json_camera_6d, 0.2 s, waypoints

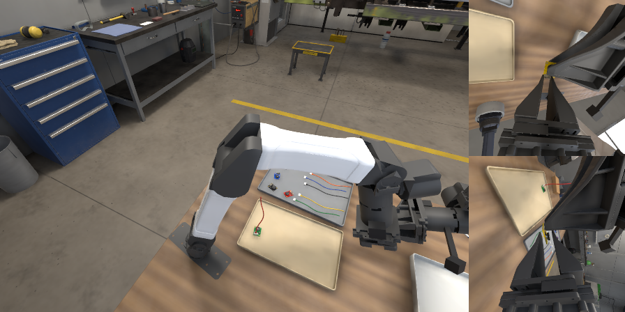R 364 182 548, -86 6 51, -33 -82 -46, 19. L 345 183 532, 32 84 44, 85 -5 -53, 12. Camera 649, 0 -72 -70
{"right": {"position": [0.364, 0.182, 0.548], "rotation": [-0.396, 0.567, -0.723, -0.334, -0.822, -0.462], "gripper": 0.019}, "left": {"position": [0.345, 0.183, 0.532], "rotation": [0.424, -0.539, 0.728, 0.848, -0.046, -0.528], "gripper": 0.012}}

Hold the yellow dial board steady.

{"right": {"position": [0.364, 0.181, 0.548], "rotation": [-0.396, 0.566, -0.723, -0.333, -0.822, -0.462], "gripper": 0.000}, "left": {"position": [0.345, 0.183, 0.532], "rotation": [0.424, -0.539, 0.728, 0.848, -0.047, -0.528], "gripper": 0.009}}
